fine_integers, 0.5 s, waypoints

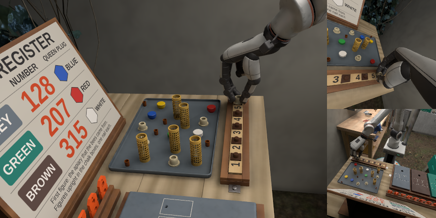R 537 -286 53, 3 -4 -100, 87 -50 5, 7, tips 21 52 176, 34 80 178, 9 82 177, -14 62 79, -31 60 72. Camera 479 542 498, 28 -82 -50, -96 -27 -9
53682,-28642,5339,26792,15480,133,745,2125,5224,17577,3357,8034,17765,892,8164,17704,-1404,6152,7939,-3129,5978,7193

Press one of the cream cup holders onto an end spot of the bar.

53635,-28672,4978,26828,15470,131,1190,2102,4980,17606,3386,8334,17802,879,8465,17768,-1423,6189,7924,-3075,5976,7185
